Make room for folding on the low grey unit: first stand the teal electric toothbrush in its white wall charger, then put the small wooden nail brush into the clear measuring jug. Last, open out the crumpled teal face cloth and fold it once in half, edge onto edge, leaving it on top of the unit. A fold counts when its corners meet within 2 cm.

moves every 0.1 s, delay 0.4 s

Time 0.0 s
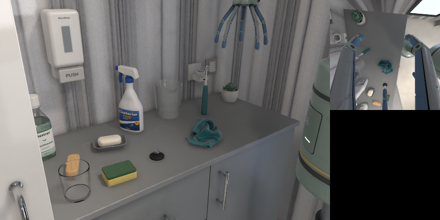C522 R576542528500600500475500403182t500400692i595469692m559581692r441581692l405469692e600440489

hold
R500502500
R500508500e500508500
R500516500e500517500
R500523500e500523500
R500528500e500525501
R500527500e500524501
R500522500e500522500
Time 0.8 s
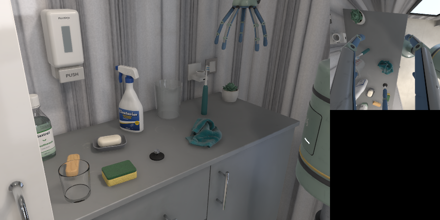C522 R576546528500600500475500403182t500400692i595469692m559581692r441581692l405469692e600443489

R500520500e500521499
R500522500e500522500
R500522500e500522500
R500519500e500521499
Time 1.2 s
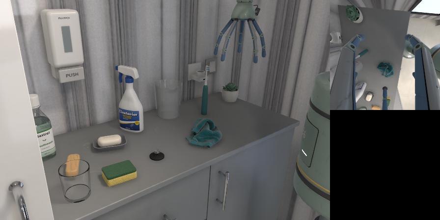C522 R576557528500600500475500403182t500400692i595469692m559581692r441581692l405469692e600453489

R500514500e501517498
hold
hold
hold
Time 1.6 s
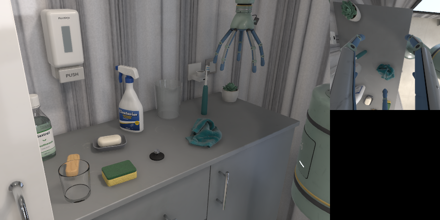C522 R576566528500600500475500403182t500400692i595469692m559581692r441581692l405469692e600462489

hold
hold
hold
R497501502501505502500t500505500i495502500m497496500r503496500l505502500
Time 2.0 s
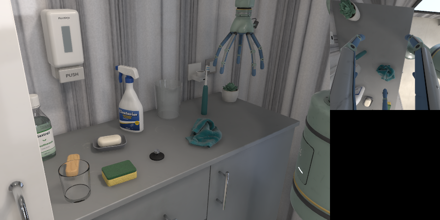C522 R576567528500600500475500403182t500400692i595469692m559581692r441581692l405469692e600464489

R493501505503511503500t500511500i490503500m494491500r506491500l510503500
R489501509505518505500t500511500i489504500m493491500r507491500l511504500
R485501512506524508500t500509500i490503500m494491500r506491500l510503500
R484503512507528510500t500506500i490503500m494491500r506491500l510503500
R483504512507529511500t500505500i490503500m494491500r506491500l510503500
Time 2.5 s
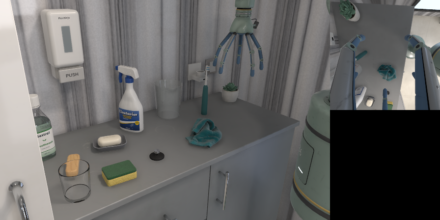C522 R574567529498600502467501405176t500406692i589471692m555576692r445576692l411471692e600464489

R482506512506530512500t500506500i490503500m494491500r506491500l510503500
R482507513505529513500t500507500i490503500m494491500r506491500l510503500
R484509512505528513500t500508500i489503500m493491500r506491500l511503500
R485508511505525512500t500508500i489503500m493491500r507491500l511503500
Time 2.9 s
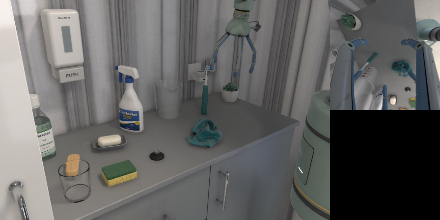C522 R567568535489598514434503425149t500416692i576475692m547564692r453564692l424475692e601464487

R488507508503519510500t500509500i489503500m493491500r507491500l511503500
R492504506502513507500t500509500i489504500m493491500r507491500l511504500
R497502503502507504500t500509500i489504500m493491500r507491500l511504500
Rt500509500i489504500m493491500r507491500l511504500
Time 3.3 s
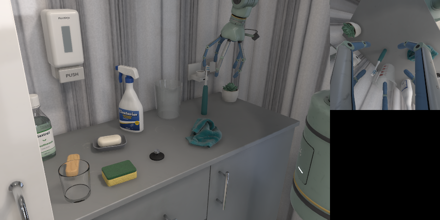C522 R559572541480594527410493457124t500426692i563480692m539553692r461553692l437480692e598466485

Rt500510500i489504500m493491500r507491500l511504500
Rt500510500i495502500m497496500r503496500l505502500
Rt500510500i496501500m498497500r503497500l504501500
Rt500512500
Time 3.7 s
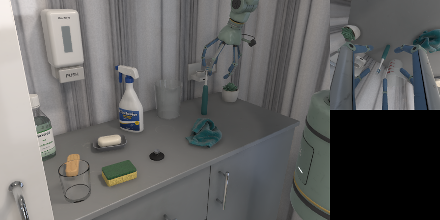C522 R557572543477592532406488468098t500438692i549484692m530542692r470542692l451484692e597466484

Rt500510499i484505497m490486497r510486497l516505497
Rt500501500i499500500m499499500r501499500l501500500
R499503501t500503500i499500500m499499500r501499500l501500500
R497513503t500508500i499500501m499499501r501499501l501500501
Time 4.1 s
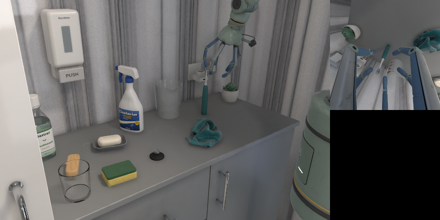C522 R557572543477592532406488468080t500452692i543486692m526536692r474536692l457486692e597466484

R495524506t500512500i496501500m497496500r503496500l504501500
R494533508t500505500i496501500l504501500
R494537510t500501500
R494540510t500510497i485505496m491487496r509487496l515505496
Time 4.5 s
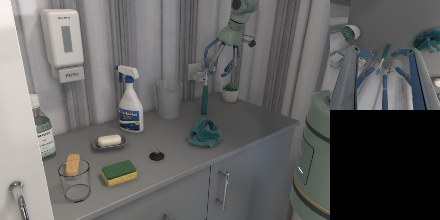C522 R557575544477592532406488468067t500459692i537488691m523532691r477532691l462488691e596468485

R493540510t500503500i497501500m498498500r502498500l503501500
R493540510t500508499i490503498m494491498r506491498l510503498
R492538511t500496501i506498502m504505502r496505502l495498502
R493536510
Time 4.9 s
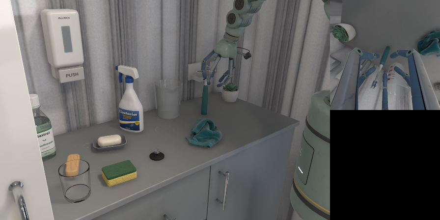C522 R554590547478592531406488468052t500467691i531490691m519526691r481526691l469490691e592479493

R493532509t500496501
R495525507
R496518506
R497514506
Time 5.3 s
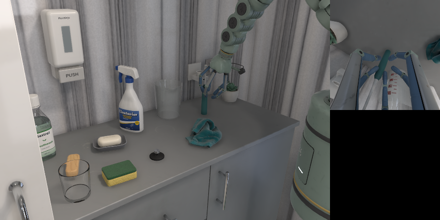C522 R551606552478592531406488468048t500469691i529491691m517524691r483524691l472491691e587492500

R497513504500501500500
R498507502
R499502500
hold
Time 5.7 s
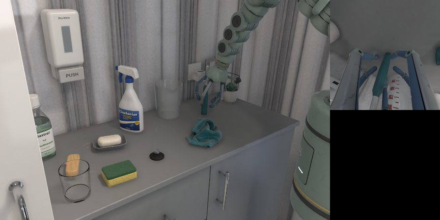C522 R549615554477592532406488468051t500468691i531490691m519526691r481526691l470490691e585501503

hold
hold
hold
Rt500505500i496501500m497497500r503497500l504501500
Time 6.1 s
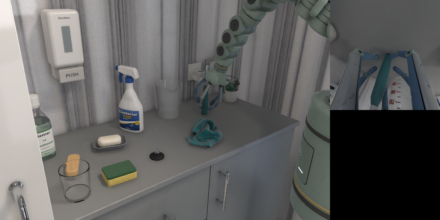C522 R549617555478592532406488469051t500468691i531490691m519526691r481526691l470490691e584503503

hold
Rt500505500i496501500l504501500
Rt500505500i496501500m498497500r502497500l504501500
Rt500505500i496501500m498497500r502497500l504501500
Rt500505500i496501500m498497500r502497500l504501500
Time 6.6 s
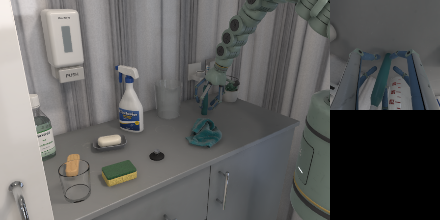C522 R549617555478592532406488469047t500471691i529491691m518524691r482524691l472491691e584502503

Rt500505500i496501500m498497500r502497500l504501500
Rt500505500i496501500m498497500r502497500l504501500
Rt500505500i496501500m498497500r502497500l504501500
Rt500505500i496501500m498497500r502497500l504501500
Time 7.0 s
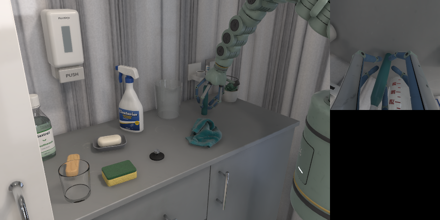C522 R549617555478592532406488469037t500477691i524492691m515521691r485520691l477492691e584502503

Rt500505500i496501500m498497500r502497500l504501500
Rt500500499i501500500m500501500r503496500l504501500
Rt500499499i501500500r500501500l504501500
Rt500503499i497501499m498498499r501498499l501500499
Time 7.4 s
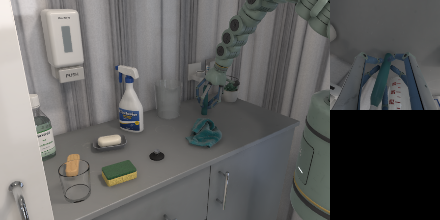C522 R549617555478592532406488469027t500483691i520493691m513517691r488517691l481494691e584502503

Rt500509498i490503497m494492497r505493497l507502497
Rt500513496i484505494m490487494r509487494l513504494
Rt500510496i487504495m491488495r508489495l512504495
Ri488504496l511504496
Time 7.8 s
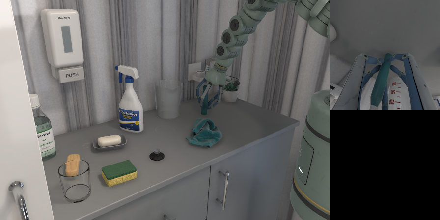C522 R549617555478592532406488469027t500483691i521493692m513518691r488516692l484495692e584502503

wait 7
R500489500
R500477500
R500464501t500510496i487504495m491488495r508488495l511504496
R500457500
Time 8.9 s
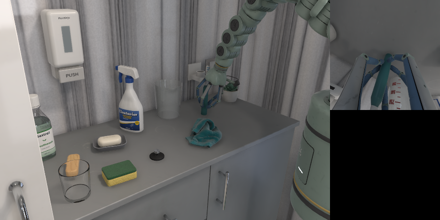C522 R549617555478592532406488469023t500486691i518494691m512517691r489515691l485495691e584503503

R501453500t500512496i485505495m489487495r509487495l513505495
R500451500t500513495i484506494m488486494r510485494l514506494
R500452501t500514495i483506494m487485493r511485493l515506494
R499451503m487485493l515506494
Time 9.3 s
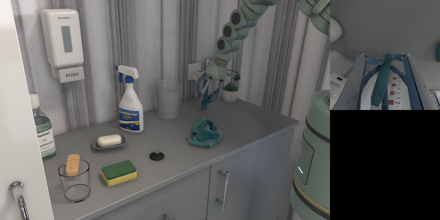C522 R549606555478592532406488468023t500486691i518494691m512517691r489515691l486495691e586492500

R500454509500500500500m487485493l515506494
R500457519501500501500m487485493l515506494
R500466530502500501500m487485493l515506494
R499477539503500502500m487485493l514506494
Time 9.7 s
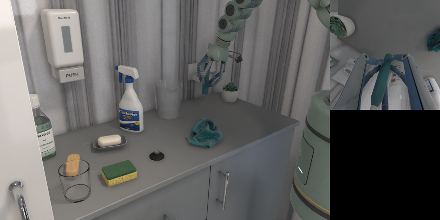C522 R549586555478592532406488469023t500486691i518494691m512517691r489515691l486495691e589479495

R499490545503500502500m487485493l514506494
R500498547503500502500m487485493l514506494
R500500545503500502500t500514494m487485493l514506494e493529525
R500501543504500502500m487485493l514506494e494531524
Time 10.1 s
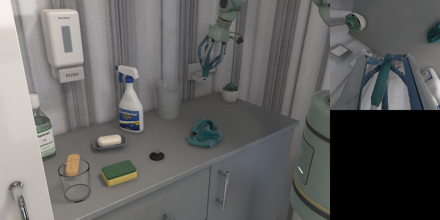C522 R549569564476591534406487468023t500486691i518494691m512517691r489515691l486495691e590476498

R500505535m487485493l514506494e495531520
R500508525i483506494m487485493l514506494
R500509519m487485493l514507494
R500509516i483506494m487485493l514507494
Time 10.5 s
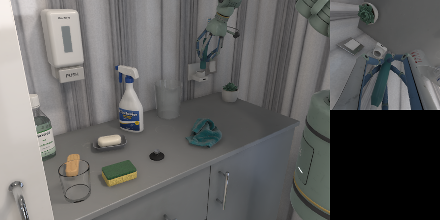C522 R549568583474590536406486468023t500486691i518494691m512517691r489515691l486495691e587489509

R500507509i484506493m487485492l514507494
Ri484506493m486485492l514507494
R500499500501500501500i484506494m486485493l514507494
Ri484506494m487486493l514507494
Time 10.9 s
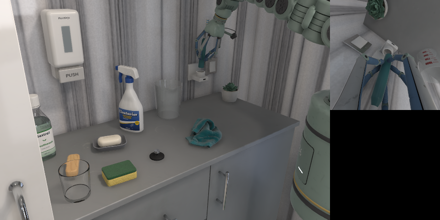C522 R548571594473589537407486467023t500486691i518494691m512517691r489515691l486495691e585502515

Ri484506494m487486493l514507494
R500501500i484506494m487486493l514507494
R501504499i484506494m487486493r511484493l514507494
R502506499i484506494m486486493r511484493l514507494
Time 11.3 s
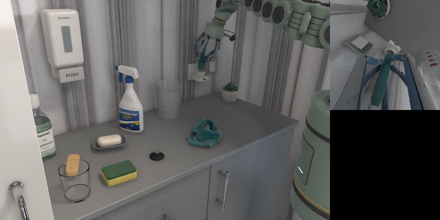C522 R548573595473588538407485467023t500486691i518494691m512516691r489515691l486495691e586503516

R501507499i484506494m486486493r511484492l514507494
R500506499i484506494m486486493r511484492l514507494
Ri484506494m486486493r511484492l514507494
R500500500i484506494m486486493l514507494
